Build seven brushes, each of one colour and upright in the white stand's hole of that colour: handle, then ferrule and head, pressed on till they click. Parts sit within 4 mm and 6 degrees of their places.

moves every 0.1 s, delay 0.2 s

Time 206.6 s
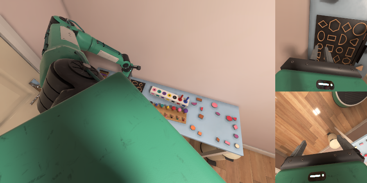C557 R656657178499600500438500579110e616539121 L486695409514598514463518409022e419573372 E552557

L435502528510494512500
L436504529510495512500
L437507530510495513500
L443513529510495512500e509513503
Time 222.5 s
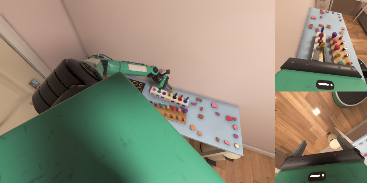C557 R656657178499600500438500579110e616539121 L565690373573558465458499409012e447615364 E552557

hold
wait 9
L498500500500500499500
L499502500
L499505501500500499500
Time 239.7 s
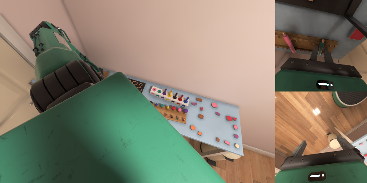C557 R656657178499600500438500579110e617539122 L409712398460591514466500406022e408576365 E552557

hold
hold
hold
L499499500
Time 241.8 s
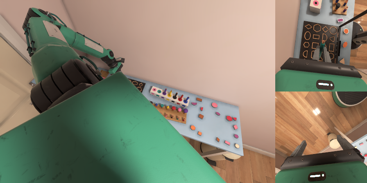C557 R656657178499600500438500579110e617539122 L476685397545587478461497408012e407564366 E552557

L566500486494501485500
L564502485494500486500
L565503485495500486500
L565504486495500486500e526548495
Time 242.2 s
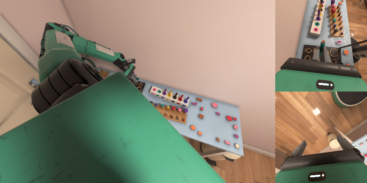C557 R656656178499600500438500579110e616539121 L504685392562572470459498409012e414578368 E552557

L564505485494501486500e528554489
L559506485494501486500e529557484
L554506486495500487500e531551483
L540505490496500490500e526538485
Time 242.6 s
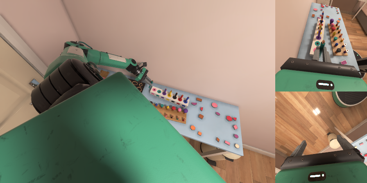C557 R656657178499600500438500579110e616539121 L531687386575556464458498409012e425597367 E552557

L524503493497500492500
L510502497
L502500498
hold
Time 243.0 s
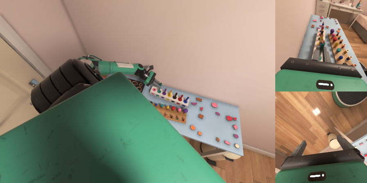C557 R656657178499600500438500579110e616539121 L545689382582543461458499409012e435614361 E552557

hold
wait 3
L499499501
hold
hold
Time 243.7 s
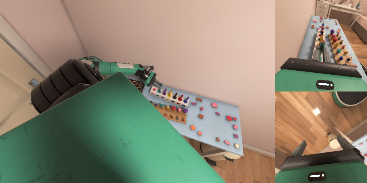C557 R656657178499600500438500579110e616539121 L546689382582543461458499409012e436615360 E552557

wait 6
L499500499
L499502499499500499500e503507495
L499506499e505512492
L499510499498500499500e507513492
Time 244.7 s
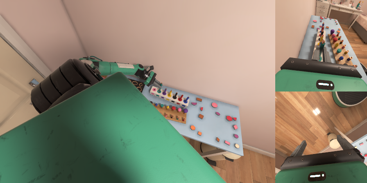C557 R656657178499600500438500579110e616539121 L546689382582543461458499409012e436615361 E552557

L499514500e510512494
L500517499500500500500e513512494
L499519500
L499518499
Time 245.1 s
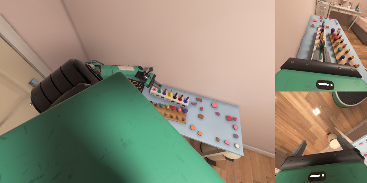C557 R656657178499600500438500579110e616539121 L546694383582541461458498409012e438619358 E552557

L499512500
L500506500
L499502500
L499501499500500500514
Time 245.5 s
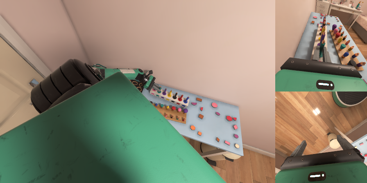C557 R656657178499600500438500579110e616539121 L546701382582541461458498409012e442624355 E552557

L499500499500500500510
hold
hold
hold
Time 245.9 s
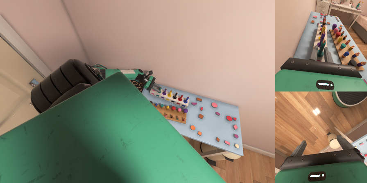C557 R656657178499600500438500579110e616539121 L546702382582541461458498409022e443624355 E552557

L495498502500500501500
L488497504501500503500
L473495510504500509500
L459495516507499515500
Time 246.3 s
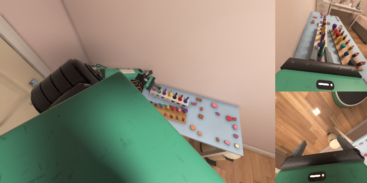C557 R656657178499600500438500579110e616539121 L545701383582542461458497409022e443624355 E552557

L446495520509499520500
L439497520509499523500
L436498522510499525500e474449520
L435499522510500525500e480452517
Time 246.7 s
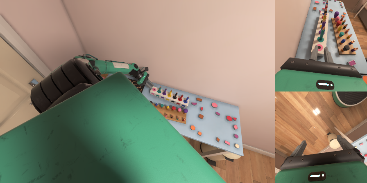C557 R656657178499600500438500579110e616539121 L527700389570564467459497409022e431612360 E552557

L434500522510500525500e484458513
L433501521510499524500
L433502521511499524500
L432502520510500525500
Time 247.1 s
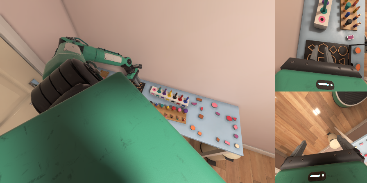C557 R656657178499600500438500579110e616539121 L500700399542588479461496408022e421592367 E552557

L433502520510500525500
L432502520510499525500
L433503520511499524500
L432503520511499525500
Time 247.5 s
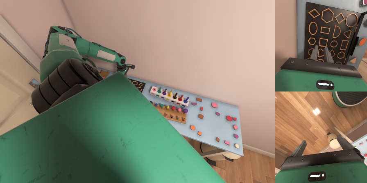C557 R656657178499600500438500579110e616539121 L472701407509599493463497407022e416581369 E552557

L432504520510499525500
L434504520510499525500
L437506518510499524500
L444507515509500523500
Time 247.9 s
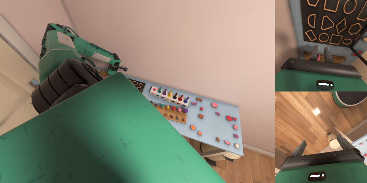C557 R656657178499600500438500579110e616539121 L444702416475596508466498406022e415579369 E552557

L458506511507500518500
L475505506505500512500
L488503502
hold
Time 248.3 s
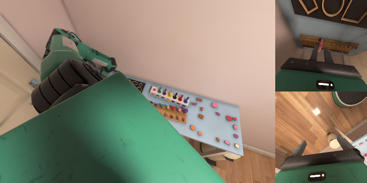C557 R656657178499600500438500579110e617539121 L425705422451585518466500406022e417584368 E552557

hold
hold
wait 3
L498503500
L495507501
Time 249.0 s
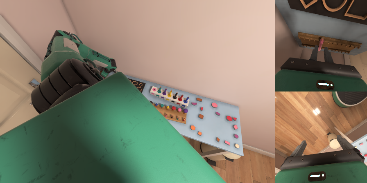C557 R656657178499600500438500579110e616539121 L422706423446582519466500406022e417586368 E552557

L491512503e508510501
L489516504
L491515504
L492511501
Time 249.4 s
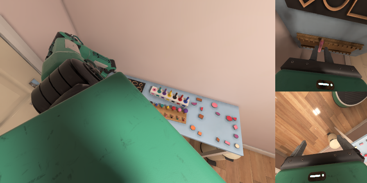C557 R656657178499600500438500579110e617539121 L420709423446582519466500406022e419588368 E552557

L495505501
L498501500501500500478
hold
hold
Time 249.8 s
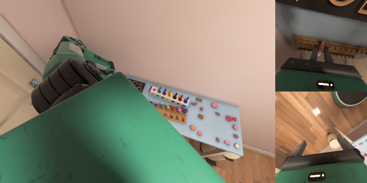C557 R656657178499600500438500579110e617539121 L417714424446582519466500406022e421592367 E552557

hold
hold
L499495499
L500491499
L508484497498500497500
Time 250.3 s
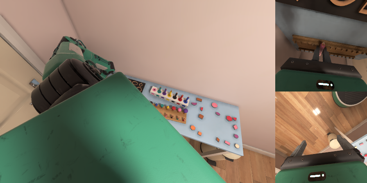C557 R656657178499600500438500579110e617539121 L417714425446582520466500406012e421592367 E552557

L520480493496500493500
L537481487494500487500
L553486482492501481500
L564489479491501478500
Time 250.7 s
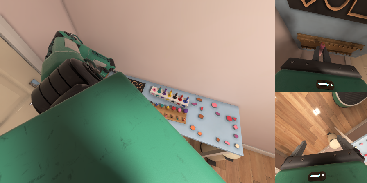C557 R656657178499600500438500579110e617539121 L423708423452586517466499406012e418586368 E552557

L568490478490501477500
L569491477490501476500
L569490477490501476500
L570490477490501476500
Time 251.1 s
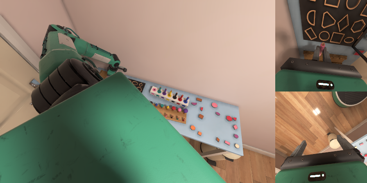C557 R656657178499600500438500579110e617539121 L449703415480598506464498407012e415580368 E552557

L570490477490501476500e506506502
L570490476490501476500e508509502
L570489477491501477500
L570489477491501477500
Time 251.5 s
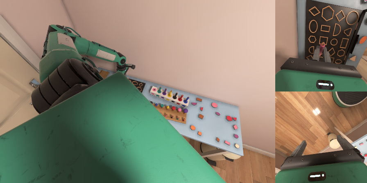C557 R656657178499600500438500579110e617539121 L474699407510599493462497407012e416580369 E552557

L569489477490501476500
L569488477490501476500
L568488477490501476500
L564490478490501476500
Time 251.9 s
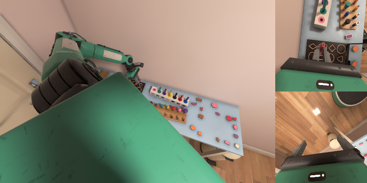C557 R656657178499600500438500579110e616539121 L503695398541589480460498408012e420587369 E552557

L557491481491501476500
L540494486493501482500
L523497492495500488500
L509499496
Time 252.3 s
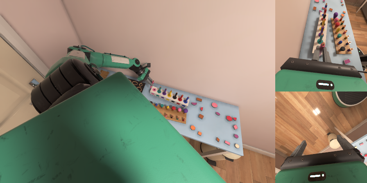C557 R656657178499600500438500579110e616539121 L530691389567567468458498409012e427602365 E552557

L502500498499500498500
hold
L499499500
hold
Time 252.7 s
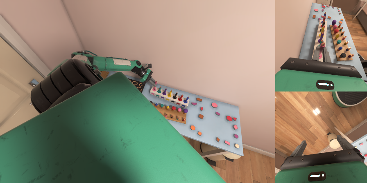C557 R656657178499600500438500579110e616539121 L536690387574558465458499409012e430608363 E552557

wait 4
L499501499
L499503500500500499500
L499509500
L499515500e509509497
L499521500e512512496
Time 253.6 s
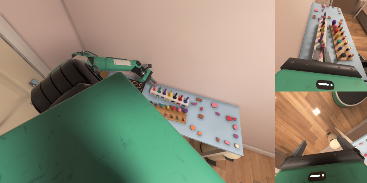C557 R656657178499600500438500579110e616539121 L536691387574557465458499409012e430609363 E552557

L499522500e513514495
L499518499e510512495
L499510500e507507497
L499504500e504503499
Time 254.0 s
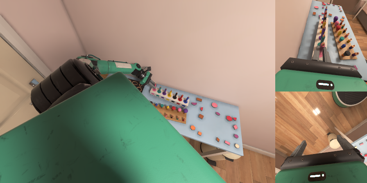C557 R656657178499600500438500579110e616539121 L536699387574557464458499409012e434614361 E552557

L500501499501500499514e502501500
L500500499501500499510e501501500
hold
L499499500
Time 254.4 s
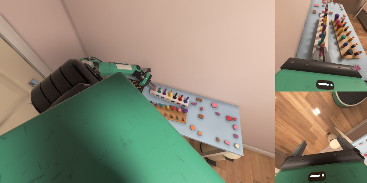C557 R656657178499600500438500579110e616539121 L536702387574557465458499409017e436615360 E552557

hold
L496497501
L493494502
L487489504501501500500
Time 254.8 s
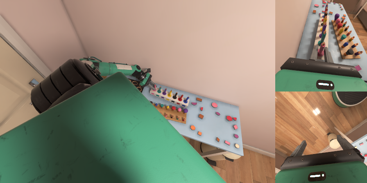C557 R656657178499600500438500579110e616539121 L536702387574557465458500409022e436615360 E552557

L482487505502504499500
L482488500505511498500
L486492491508517497500
L492495485510522496500
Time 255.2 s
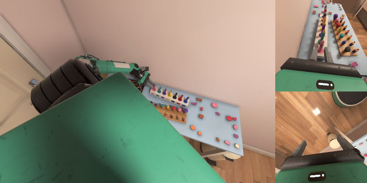C557 R656657178499600500438500579110e616539121 L532698389574557464456501410022e432612361 E552557

L494498481512524496500
L496499479513525495500
L496499478513526495500
L497499477512526496500
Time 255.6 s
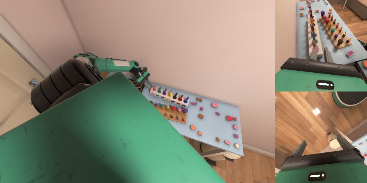C557 R656657178499600500438500579110e616539121 L528696384565560452432516428022e432610362 E552557

L497500477512526496500e508496506
L499500476512526496500
L499501476513526496504
L500501476513525495500
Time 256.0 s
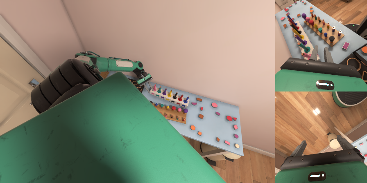C557 R656657178499600500438500579110e616539121 L527696374549566443413531462022e434609364 E552557

L499501475512525495500
L500501475512526496500
L502502476513526496500
L503502476513525496500
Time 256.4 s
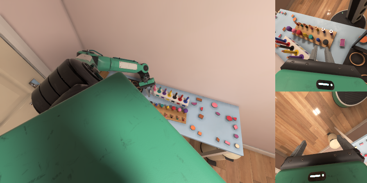C557 R656657178499600500438500579110e616539121 L527697364532574440409541502026e436608365 E552557

L503502476512525495500
L503502477512526495500
L503503478512526496500e513501503
L503503479513526496500e514501503
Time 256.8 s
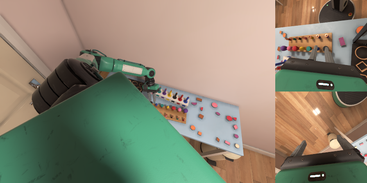C557 R656657178499600500438500579110e616539121 L528698354515583446420542543026e439609366 E552557

L504503480513525496500e514502502
L504503482512525495500
L504503484512525495500
L503504486513526496500
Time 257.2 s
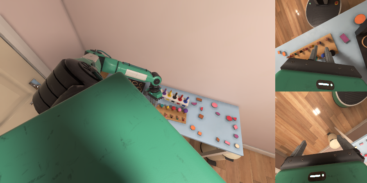C557 R656657178499600500438500579110e616539121 L530699346503591459445535576026e444609367 E552557

L503504488513526496500
L503503492513525496500
L502503495512525495500
L501503498512525495500
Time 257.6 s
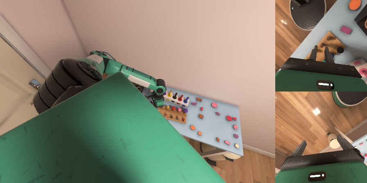C557 R656657178499600500438500579110e616539121 L532701340497597477480522595026e449611367 E552557

L500503500511523496500
L500502502508517497500
L500501502505510498500
L499500501503505499500
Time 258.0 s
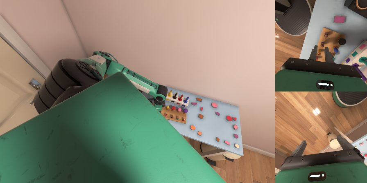C557 R656657178499600500438500579110e616539121 L533703339499600495516505599026e451612367 E552557

hold
hold
hold
hold
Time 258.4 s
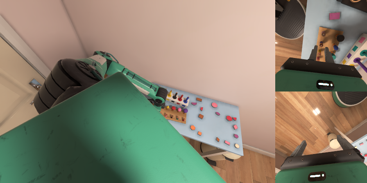C557 R656657178499600500438500579110e616539121 L533703339500600500525500597026e452612367 E552557

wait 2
L498504500
L497508501
L497515501
L498520501
L499519500
L499513500
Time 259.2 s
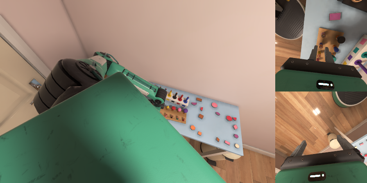C557 R656657178499600500438500579110e616539121 L533706339500600500525500597026e452613366 E552557

L499507500
L499503500500500500474
hold
hold
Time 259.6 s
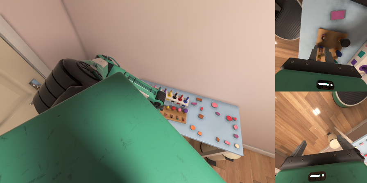C557 R656657178499600500438500579110e616539121 L533713339500600500525500597026e453616365 E552557

hold
hold
hold
hold
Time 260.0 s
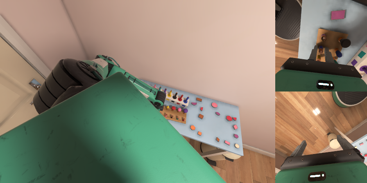C557 R656657178499600500438500579110e616539121 L533713339500600500525500597016e453616365 E552557

hold
L498499500
L498496499
L499491500
L502483502e502492506
L507476504e504489508
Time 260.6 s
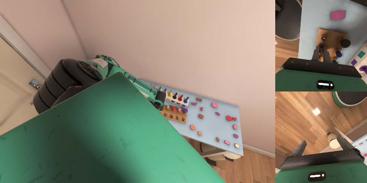C557 R656657178499600500438500579110e616539121 L532712339500600500525500597014e453615365 E552557

L519473510500502500500
L533475516500503500500
L547477520500503500500
L554479522500503500500
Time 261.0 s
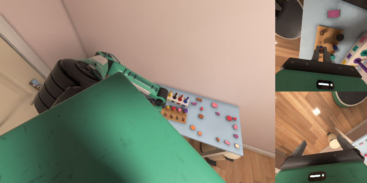C557 R656657178499600500438500579110e616539122 L536704341500600500526500597014e455612367 E552557

L557478522500503500500
L557478521500504500500
L557477519501504500500e552493497
L556477518501504500500e553491495
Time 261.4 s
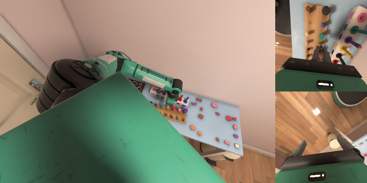C557 R656657178499600500438500579110e616539121 L558695350500600500531500595014e470612368 E552557

L554478516501505500500e551489493
L549480514500505499500
L536485511500505500500
L521491507500504500500
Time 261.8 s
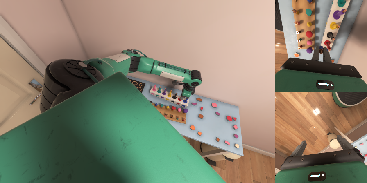C557 R655657178499600500438500579110e616539121 L581686358499600500537500593014e492608366 E552557

L508496503
hold
hold
hold
